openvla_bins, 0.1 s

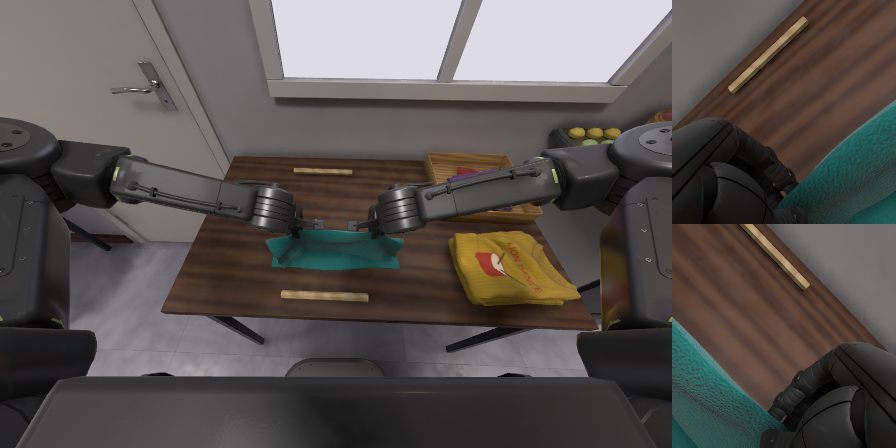R 94 25 563, 0 67 74, 0 -74 67, 2, tips 13 33 103, 18 48 105, 4 48 105, -11 42 103, -23 44 92. L -97 24 563, 0 67 74, 1 74 -67, 3, tips 13 -32 103, 19 -48 105, 3 -47 105, -11 -42 102, -23 -43 92. Base. Head 0 54. Camera 1338, 0 -59 -81

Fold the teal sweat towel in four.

128 128 128 128 128 128 0 128 128 128 128 128 128 128 128 128 128 128 128 128 128 128 128 128 128 128 128 128 0 128 128 128 128 128 128 128 128 128 128 128 128 128 128 128 128 128 128 128 128
